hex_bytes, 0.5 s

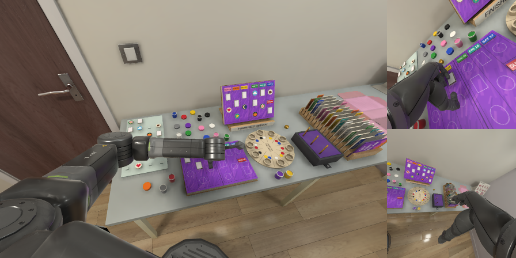R 426 60 152, 0 100 0, 34 0 94, 96, tips 15 -12 123, 21 106 124, 4 106 125, -13 107 122, -28 104 102. L 60 612 387, 2 100 -8, 21 -9 -97, 24, tips 17 -20 107, 16 -74 107, 6 -43 74, -9 -40 66, -21 -39 60. Base. Head 20 46. Camera 643, -1 72 69, 100 1 0

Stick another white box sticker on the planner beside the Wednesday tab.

7FF7F87FE8008008000008008008008008008008008008008008008008008008007FA80E87A800800800BF38008008008047FB80D800800800800800800800800800800800800800800
